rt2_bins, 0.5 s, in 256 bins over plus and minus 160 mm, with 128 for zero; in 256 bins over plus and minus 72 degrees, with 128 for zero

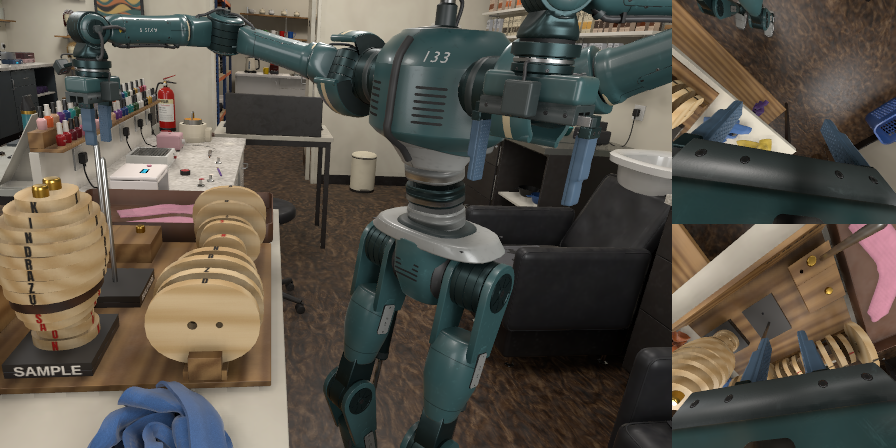R 521 -465 1123, 1 -1 -100, -78 -63 0, 38. L 292 336 1191, 0 0 -100, 0 100 0, 110. Base. Camera 825 606 1324, -64 -69 -34, -75 66 6

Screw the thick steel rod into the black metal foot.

0 117 85 127 127 128 232 168 128 128 128 128 128 128 0 128 128 128
